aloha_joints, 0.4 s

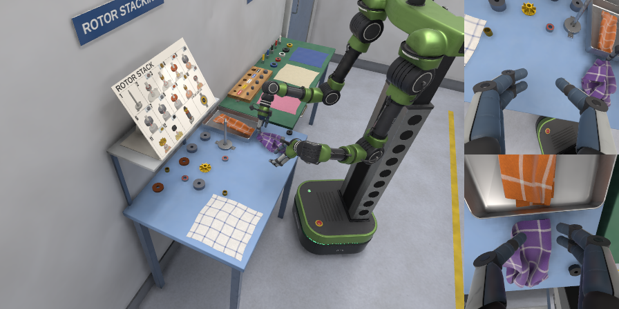R joints -6 9 98 31 -84 127, 546 -122 52, -1 -3 -100, -48 -88 3, 47, tips 0 -33 145, 12 31 147, -12 32 146. L joints 19 0 113 64 -105 59, 533 202 145, 58 -32 -75, -37 -92 11, 45, tips 0 31 146, 12 -30 147, -12 -30 147. Torso joints 638. Base. Camera 815 1207 1153, -6 -71 -70, -100 6 2
[0.329, -0.002, 1.979, 1.109, -1.838, 1.033, 0.35, 0.000, 0.031, 0.146, 0.012, -0.030, 0.147, -0.012, -0.030, 0.147, -0.098, 0.155, 1.710, 0.541, -1.459, 2.219, 0.38, 0.000, -0.033, 0.145, 0.012, 0.031, 0.147, -0.012, 0.032, 0.146, 0.638, 0.000, 0.000, 0.000]

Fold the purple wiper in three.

[0.329, -0.002, 1.979, 1.109, -1.838, 1.033, 0.35, 0.000, 0.031, 0.146, 0.012, -0.030, 0.147, -0.012, -0.029, 0.147, -0.098, 0.150, 1.695, 0.551, -1.434, 2.207, 0.38, 0.000, -0.033, 0.145, 0.012, 0.031, 0.147, -0.012, 0.031, 0.146, 0.638, 0.000, 0.000, 0.000]
